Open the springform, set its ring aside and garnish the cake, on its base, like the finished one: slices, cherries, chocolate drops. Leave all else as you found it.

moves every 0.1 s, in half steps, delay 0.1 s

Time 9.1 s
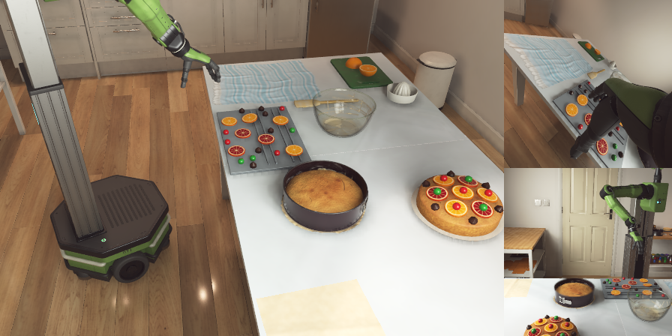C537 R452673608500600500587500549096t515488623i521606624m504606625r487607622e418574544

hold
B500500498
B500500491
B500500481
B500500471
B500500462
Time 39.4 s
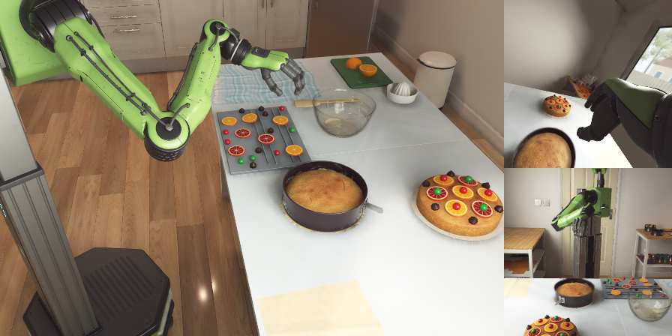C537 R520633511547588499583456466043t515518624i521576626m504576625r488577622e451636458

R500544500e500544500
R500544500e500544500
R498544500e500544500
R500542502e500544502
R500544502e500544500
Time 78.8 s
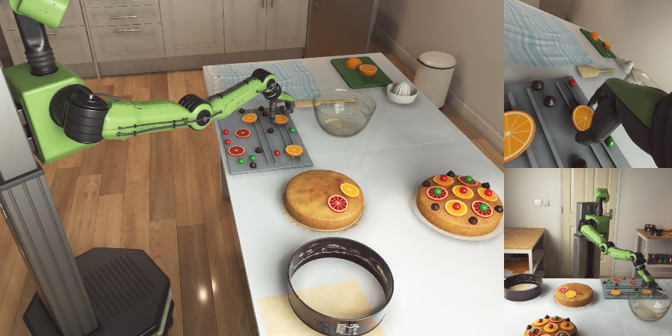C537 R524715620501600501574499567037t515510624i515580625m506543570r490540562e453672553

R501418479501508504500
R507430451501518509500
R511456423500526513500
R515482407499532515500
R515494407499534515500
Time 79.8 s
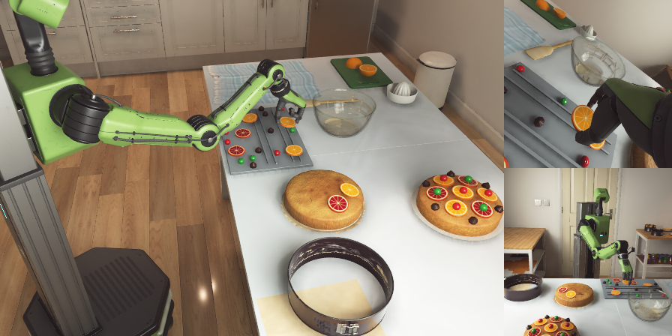C537 R529701582485599503596514524037t515510624i515579625m506543569r490541562e460682535

R512500409497536508500
R512500409495536507500
R512500409496536505500
R512500409497536503500
R512500409497536503500
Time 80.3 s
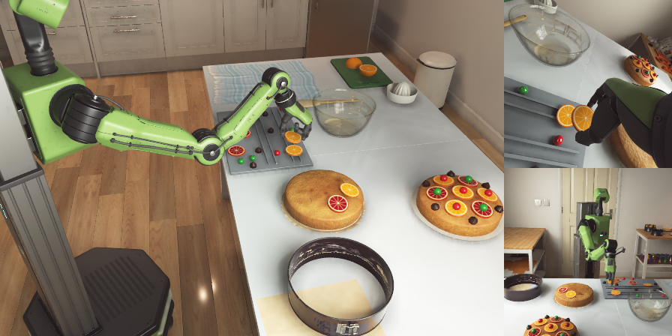C537 R532701559482598507598519491037t515510624i515579625m506543569r490541562e464686522

R512500409495534502500
R511502410495534502500
R511500410496536501500
R511500410496536499500
R509500410494536498500
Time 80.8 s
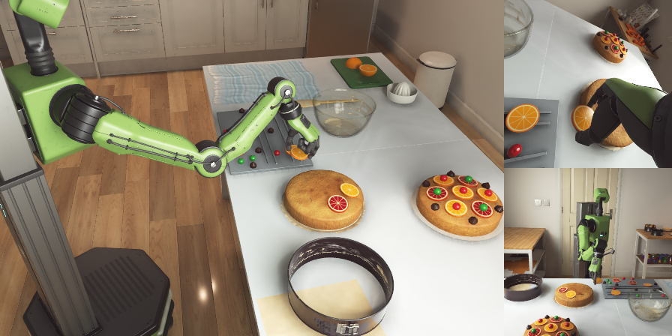C537 R536701536483598509590519460037t515510624i515579625m506543569r490541562e467687509

R509500410495536496500
R509500410495536496500
R509500410495536496500
R509500410493534495500
R509500410494534494500
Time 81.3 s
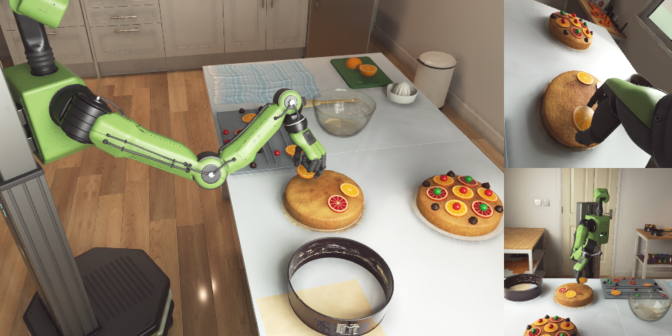C537 R539701513490599509573514433037t515510624i515579625m506543569r490541562e468686496

R508500409493534491500
R509500412493534491500
R508506426496534492500
R505514444498532493500
R501524468502528494500
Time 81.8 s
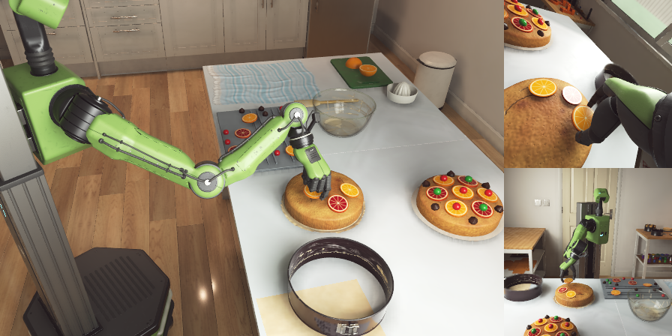C537 R541702493499600507550506414037t515510624i515579625m506543569r490541562e467684485

R498528487504524495500
R497528497503518497500
R498522499501510498500
R499512502500504500500
R499504502500502500500
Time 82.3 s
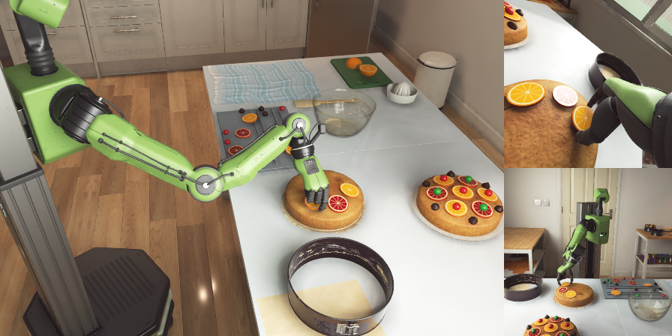C537 R541708492503600509538507408037t515510624i515579625m506543569r490541562e466686484

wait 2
R500498500500500500500t500502500i500497500
Rt500501500i500499500
R500494500t500499500i500501500
R498492499t500498500i500502500
R500486500497494501500t500496500i500504500
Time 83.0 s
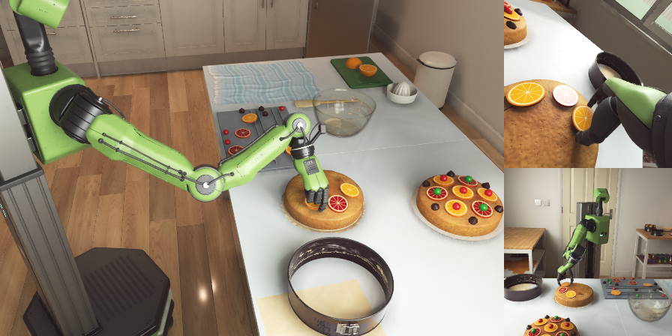C537 R541707492503600509537507407038t515509624i515581625m506543569r490541562e467686484

R499480502497486503500t500495500i500505500
R500472506495478502500i500507500m500500502r500500502
R500470517494470504500t500499500m500500503r500499503
R500480536496466505500m500500504r500499503
R497494556499464504500r500500502
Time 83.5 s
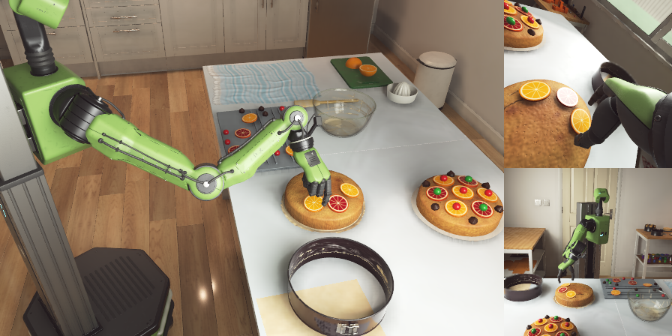C537 R541701495498600506556506417046t515505624i515588626m506543572r490540564e467685485

R494504568499462502500
R493506572499462502500m500500501r500500501
R494506574499462502500
R494506574500462500500
R494506574500462500500
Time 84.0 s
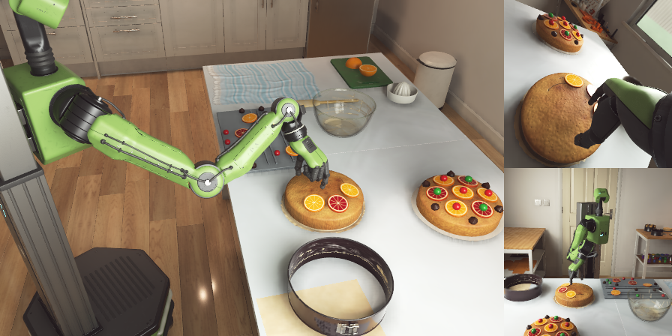C537 R539703513495600504580506441046t515505624i515589626m506543574r490540566e466689493

R494506574500464500500
R495506577501464498500
R495506579501462498500
R493506578499462497500
R493506576499464496500
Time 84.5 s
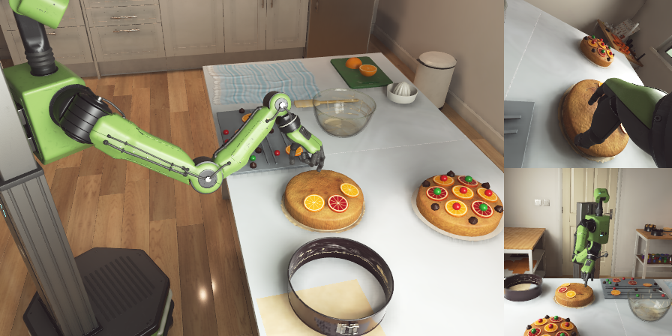C537 R538705532495600501595505471046t515505624i515589626m506543574r490540566e464693503

R493508578500464494500
R491508582500464494500
R491510584499462496500
R491512588499462496500
R492516591501464496500
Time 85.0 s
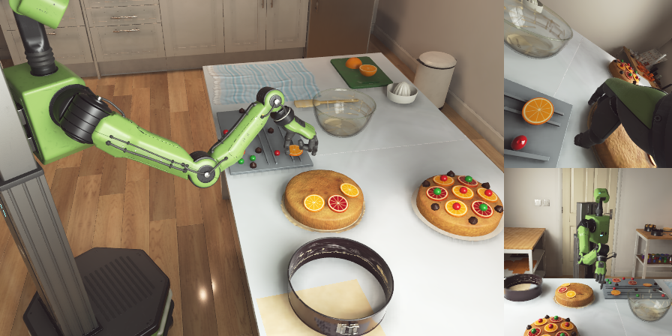C537 R536707553500600500600500504046t515505624i515589626m506543574r490540566e460696514

R492520591501468498500
R492518574501474498500
R493512555501480498500
R496508528
R500506511
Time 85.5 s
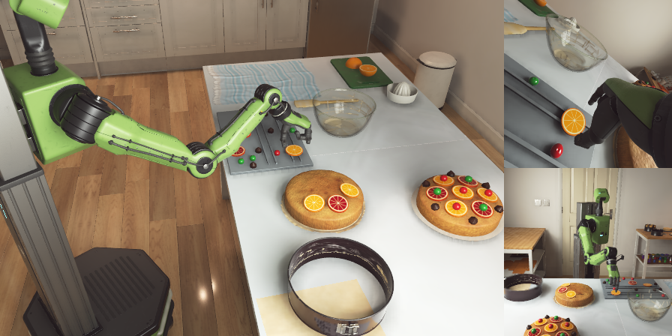C537 R534711569501600500597499525046t515505624i515589626m506543574r490540566e458695523

R499504502500500500500
hold
hold
hold
R501514498
R501528496
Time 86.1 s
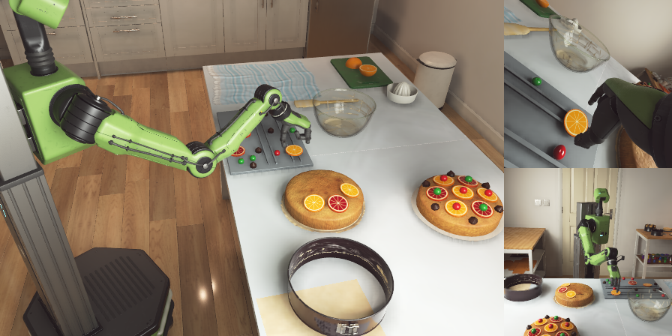C537 R534712570501600500597499525046t515505624i515589626m506543574r490540566e457696523

R499534496
R501526496
R501518498
R500512500
hold
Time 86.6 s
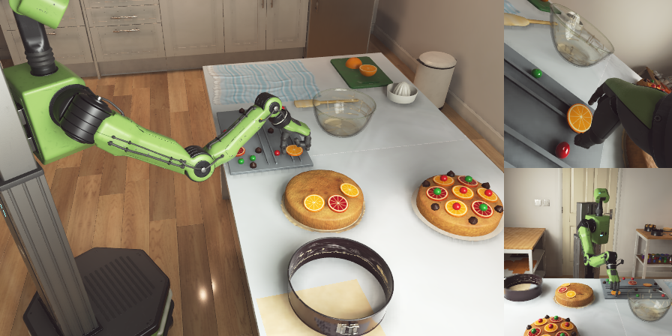C537 R535719569501600500597499524046t515505624i515589626m506543574r490540566e456698522

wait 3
Rt500504500i500496500
Rt500505500
R500498500t500505500i500496500
Rt500504500i500495500
Rt500504500
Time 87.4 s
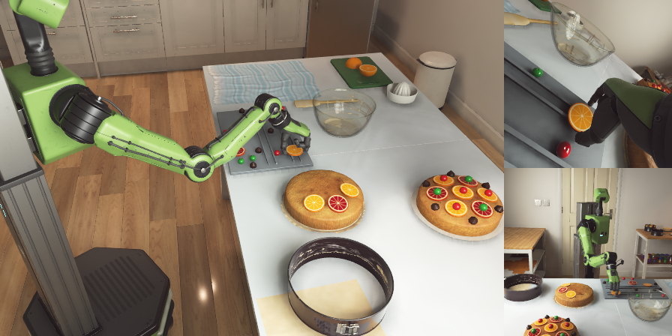C537 R535719569501600500597499524039t515510624i515584626m506543574r490540566e456698522

Rt500504500i500495500
Ri500495500
Ri500497500m500500499
Rm500500498r500500498
Rt500504500i500496500m500500497r500500497
Rm500500497
Rm500500497r500501498
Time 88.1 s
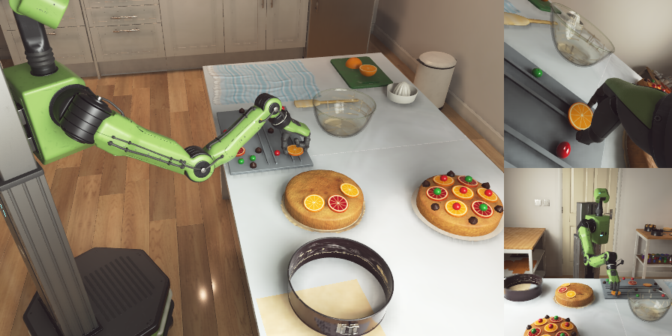C537 R535718569501600500597499524035t515512624i515580626m506543571r490540563e456698522

hold
hold
R500482500
R501462498
R503434492500502500500
R503422480499506502500
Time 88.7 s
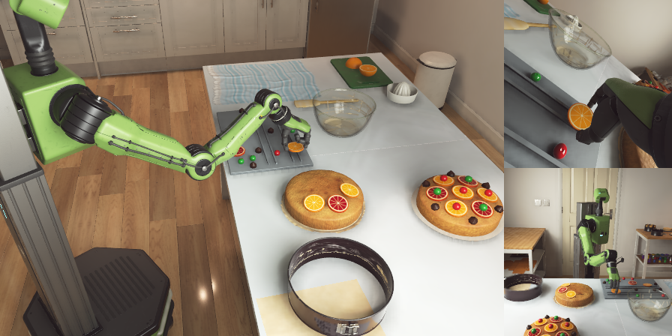C537 R535712568501600500597499524034t515512624i515580626m506543569r490541562e458696523

R511428451497516501500
R520454422497524503500
R525478403494530504500
R525492396494532504500
R526500394495532502500
